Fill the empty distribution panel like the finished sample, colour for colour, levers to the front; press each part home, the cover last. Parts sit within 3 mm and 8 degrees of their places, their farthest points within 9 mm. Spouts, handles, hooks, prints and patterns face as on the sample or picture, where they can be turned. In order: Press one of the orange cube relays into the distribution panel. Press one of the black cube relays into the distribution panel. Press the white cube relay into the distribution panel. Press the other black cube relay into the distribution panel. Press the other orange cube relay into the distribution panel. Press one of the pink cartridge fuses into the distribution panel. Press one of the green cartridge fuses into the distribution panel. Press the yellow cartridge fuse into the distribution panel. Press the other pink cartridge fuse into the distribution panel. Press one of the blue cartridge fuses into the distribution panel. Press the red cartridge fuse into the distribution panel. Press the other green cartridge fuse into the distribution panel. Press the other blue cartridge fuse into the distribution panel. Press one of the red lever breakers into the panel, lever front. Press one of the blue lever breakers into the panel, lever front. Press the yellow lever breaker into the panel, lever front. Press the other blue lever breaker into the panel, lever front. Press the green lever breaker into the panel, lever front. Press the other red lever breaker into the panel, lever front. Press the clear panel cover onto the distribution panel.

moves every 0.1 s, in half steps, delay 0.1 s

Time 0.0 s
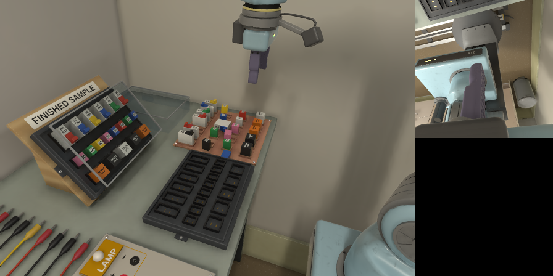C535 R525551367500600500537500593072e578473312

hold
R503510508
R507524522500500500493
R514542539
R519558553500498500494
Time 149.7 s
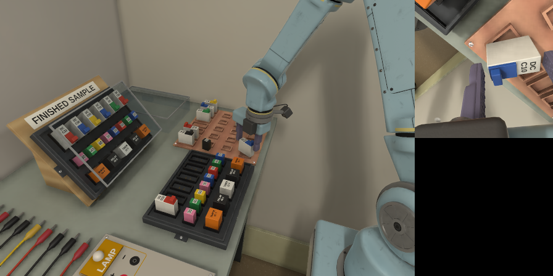C535 R536614397500600500436500577055e567493367

R493514504500498500496
R493512504
hold
hold
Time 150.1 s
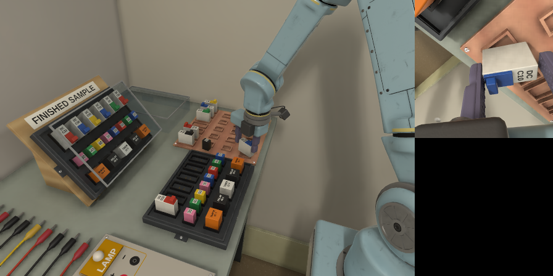C535 R535616398500600500436500577051e566495369

R499500498500498500485
hold
R500500500
hold
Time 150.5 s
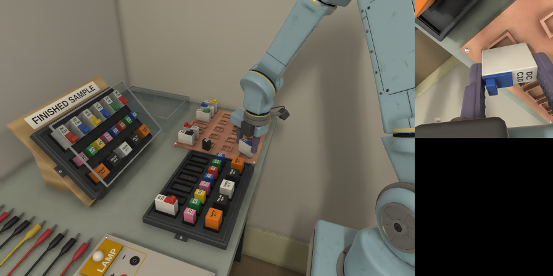C535 R535616398500600500435500576045e566495369

hold
hold
R500498500
R500486500
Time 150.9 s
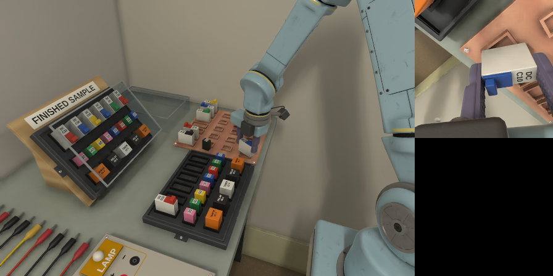C535 R535616398500600500435500576044e566495368

R499470498
R492452491500498500500
R480440482500494500500
R463450463500488500500
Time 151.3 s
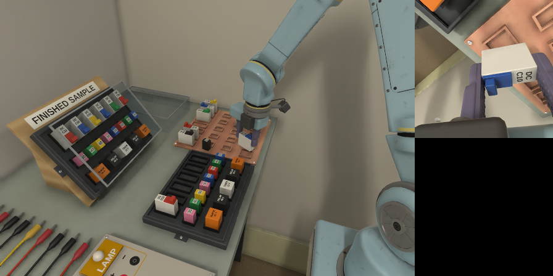C535 R533607396500600500433500575044e569490362

R446468445498482501500
R433486434497478499500
R429494427500476500500
R425500425500476500500
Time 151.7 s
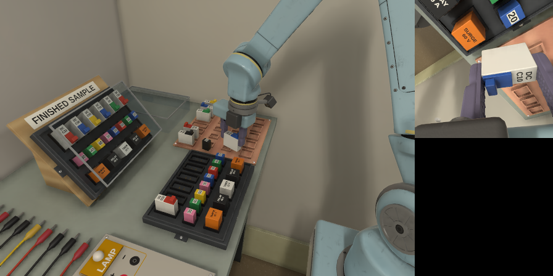C535 R520602382500600499423501563044e563487355

R426502427500478500500
R426502427500476500500
R428502426500476500500
R430506429500476500500
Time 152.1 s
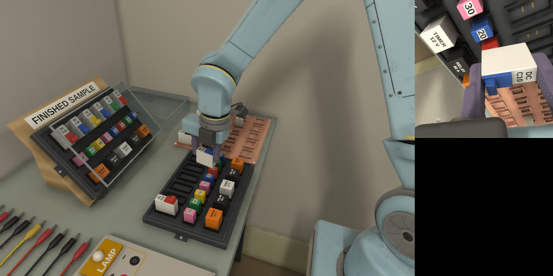C535 R504603366501600499412501548044e553488351

R433510434500478500500
R444520446498482501500
R458528459499486503500
R475530478
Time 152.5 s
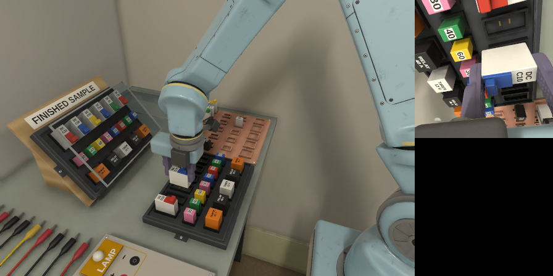C535 R492607354500600499407501536044e542491350

R490526490500498500500
R498516497
R500504500
hold
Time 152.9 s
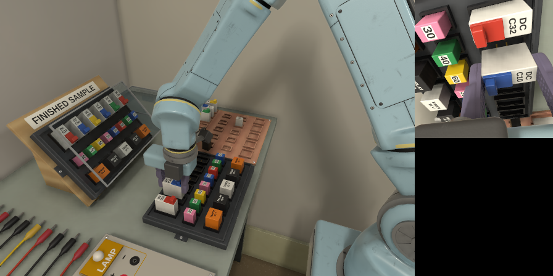C535 R490610353500600499406501535044e539493350

hold
R500504500501500502500
R500510500
R500512500
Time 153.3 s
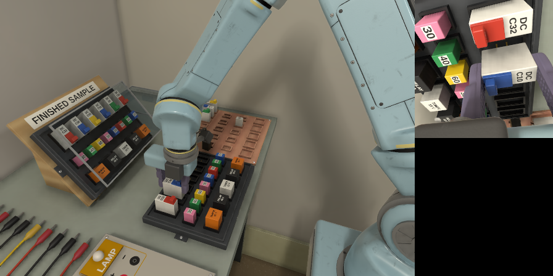C535 R491611353500600500406500535044e539493350

R500512500
R500514500
R501518502
R500522500
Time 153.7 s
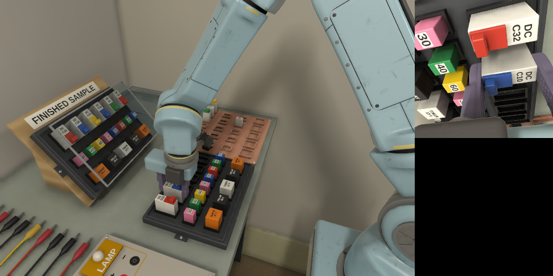C535 R491614353500600500406500535044e536495351

R500526500
R501530502
R499532503
R501528502
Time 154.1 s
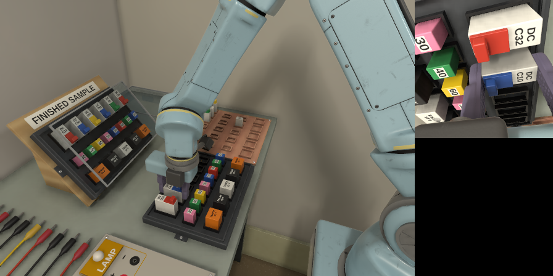C535 R491615353498600500406498535044e536495351

R501522502
R501510502
R503498501
R503494501499500498500
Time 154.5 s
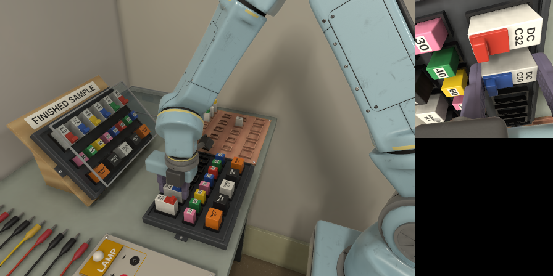C535 R491615353499600500406499535044e537495351

hold
hold
R503494501499500498510
R503494501499500498505
hold
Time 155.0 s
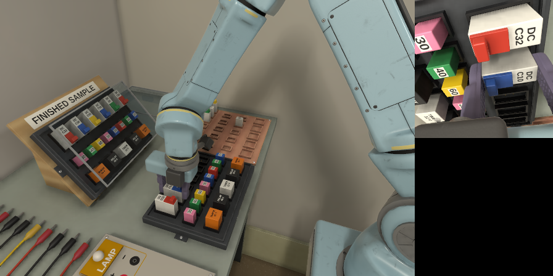C535 R491614353499600500406499535050e537495351

hold
R500498500
R502492499
R503474498
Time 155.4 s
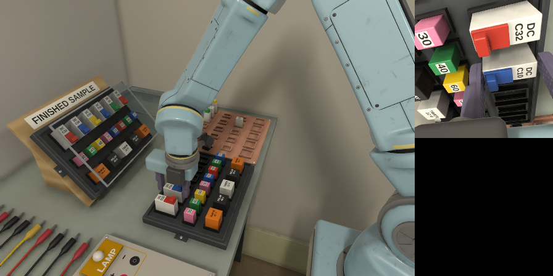C535 R491613353499600499406500535050e538494351

R503448498
R503442515500512500500
R502458542498532501500
R503480565498552501500
